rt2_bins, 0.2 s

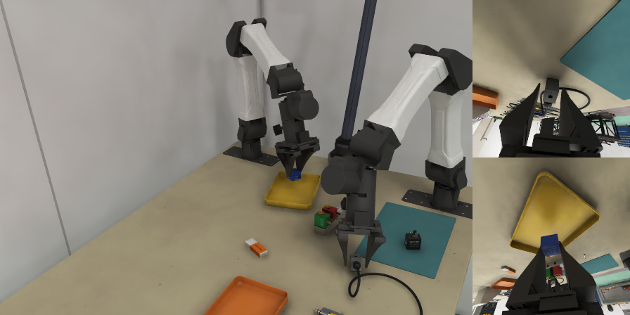R 194 -65 63, 17 28 -94, -87 49 -1, 28. L 414 211 22, 43 18 -88, -44 90 -3, 40. Camera 1158 494 648, -71 -56 -43, -59 80 -6

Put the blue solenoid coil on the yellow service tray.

0 131 127 116 126 131 125 193 123 129 139 130 133 128 98
